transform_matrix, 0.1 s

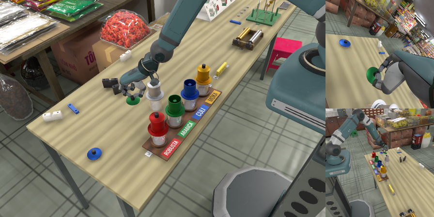R 568 329 132, 3 2 -100, 85 52 4, 2, tips 18 33 107, 18 57 108, 6 44 65. Base. Camera -6 754 775, 49 -50 -71, -74 -67 -5
matrix: -0.522 0.852 0.033 0.568 0.853 0.522 0.021 0.329 0.001 0.039 -0.999 0.132; gripper: 0.002; thumb: 0.018 0.033 0.107; index: 0.018 0.057 0.108; middle: 0.006 0.044 0.065
base: 0.000 0.000 0.000

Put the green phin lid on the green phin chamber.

matrix: -0.520 0.853 0.026 0.523 0.854 0.520 0.013 0.301 -0.003 0.029 -1.000 0.159; gripper: 0.000; thumb: 0.018 0.034 0.105; index: 0.019 0.054 0.106
